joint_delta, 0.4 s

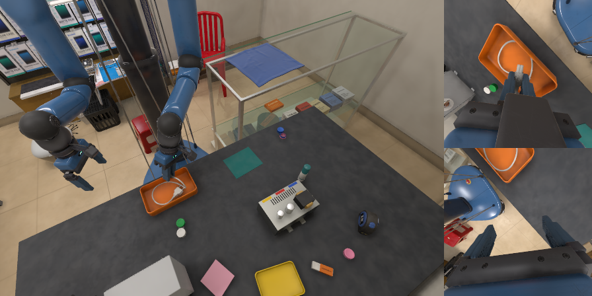R joints 3 -5 119 4 -110 109, 403 -217 187, 6 6 -100, 93 -35 4, 94. L joints -26 -2 96 10 -75 -114, 432 2 88, 21 -29 -93, -61 71 -35, 16. Torso joints 817. Base. Camera 866 99 757, -58 16 -80, 32 95 -4

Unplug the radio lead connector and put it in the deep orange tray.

L497519430499553504484 B500500500
